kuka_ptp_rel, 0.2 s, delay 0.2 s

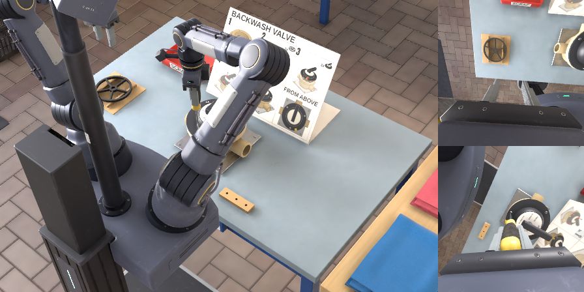R joints -6 40 52 106 -44 74 -46, 337 25 255, 0 0 -100, 82 57 -1, 29. L joints 0 -4 -17 108 -22 71 -12, 326 376 308, 0 0 -100, -1 -100 0, 46. Torso joints 566. Base. Camera -645 -980 1540, 50 47 -73, 65 -76 -5

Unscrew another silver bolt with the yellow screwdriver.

R: PTP_REL {A1 2.80, A2 3.75, A3 5.23, A4 0.08, A5 -3.70, A6 3.10, A7 -22.72}
R: GRIP(0.0)
L: PTP_REL {A1 0.05, A2 0.10, A3 -0.06, A4 0.18, A5 -0.01, A6 -0.29, A7 0.00}
SET_torso({t1 1.5})
